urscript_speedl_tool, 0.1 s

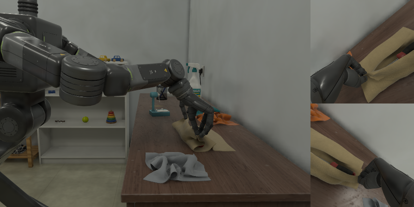R 152 245 803, 1 100 0, 100 -1 4, 0, tips 14 39 125, 19 47 124, 3 50 126, -13 47 122, -28 49 110. L 147 248 1042, 0 100 0, -100 0 -4, 0, tips 15 -34 125, 21 -48 125, 5 -49 126, -13 -47 122, -27 -49 109. Base. Camera 1108, 0 18 98, 100 -1 0

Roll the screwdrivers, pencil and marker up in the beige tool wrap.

speedl(in_tool([0.003, -0.045, 0.001, 0.00, 0.00, 0.00]), a=5) # right
rq_move(255) # right
set_thumb([0.000, 0.000, 0.000]) # right
set_index([0.000, 0.000, 0.000]) # right
set_middle([0.000, 0.000, 0.000]) # right
set_ring([0.000, 0.000, 0.000]) # right
set_little([0.000, 0.000, 0.000]) # right
speedl(in_tool([0.000, 0.047, -0.011, 0.00, 0.00, 0.00]), a=5) # left
rq_move(255) # left
set_thumb([0.000, 0.000, 0.000]) # left
set_index([0.000, 0.000, 0.000]) # left
set_middle([0.000, 0.000, 0.000]) # left
set_ring([0.000, 0.000, 0.000]) # left
set_little([0.000, 0.000, 0.000]) # left
set_base([0.000, 0.000, 0.00])
